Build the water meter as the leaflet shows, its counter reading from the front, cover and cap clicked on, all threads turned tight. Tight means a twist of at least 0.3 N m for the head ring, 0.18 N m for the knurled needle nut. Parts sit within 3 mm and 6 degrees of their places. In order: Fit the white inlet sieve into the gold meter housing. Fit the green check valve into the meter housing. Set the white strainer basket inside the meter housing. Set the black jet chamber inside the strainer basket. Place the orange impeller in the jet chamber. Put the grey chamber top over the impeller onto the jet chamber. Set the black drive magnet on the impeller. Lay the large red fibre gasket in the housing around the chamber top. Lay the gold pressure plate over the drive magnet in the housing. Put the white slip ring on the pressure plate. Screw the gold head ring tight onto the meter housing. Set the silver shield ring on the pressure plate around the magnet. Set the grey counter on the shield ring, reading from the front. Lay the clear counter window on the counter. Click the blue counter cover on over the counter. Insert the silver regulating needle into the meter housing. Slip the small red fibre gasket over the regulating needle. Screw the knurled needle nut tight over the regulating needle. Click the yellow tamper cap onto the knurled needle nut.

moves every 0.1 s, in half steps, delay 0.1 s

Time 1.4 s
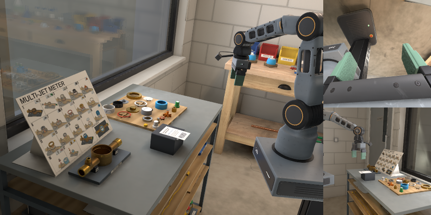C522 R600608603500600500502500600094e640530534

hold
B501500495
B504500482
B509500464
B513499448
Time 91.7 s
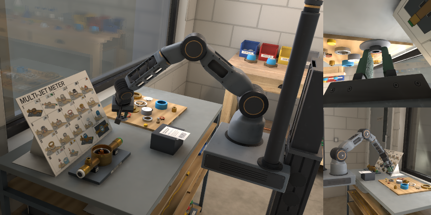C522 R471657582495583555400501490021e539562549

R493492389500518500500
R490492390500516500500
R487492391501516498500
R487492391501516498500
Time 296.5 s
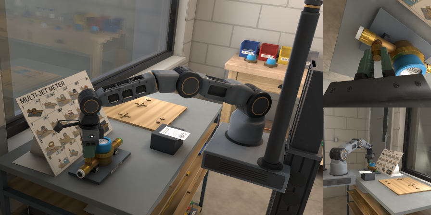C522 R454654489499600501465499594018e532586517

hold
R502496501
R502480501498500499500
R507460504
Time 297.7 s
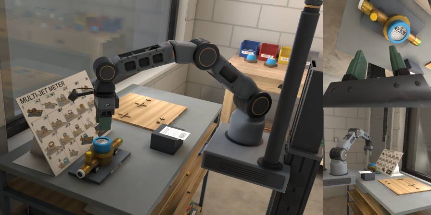C522 R465626493500600501465499594058e544561522

R500500500500500500536
R500500500
hold
hold
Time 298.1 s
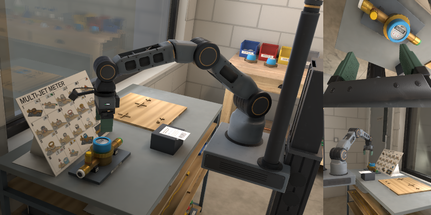C522 R465626493500600501465499594093e544561522

hold
hold
hold
hold
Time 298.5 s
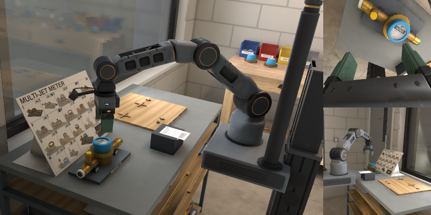C522 R465625493500600501465499594094e544561522

hold
hold
hold
hold
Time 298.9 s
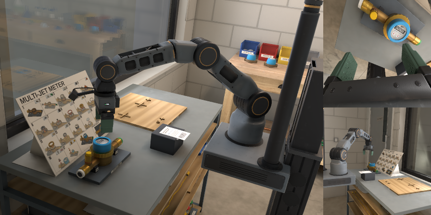C522 R465626493500600501465499594094e544561522

done
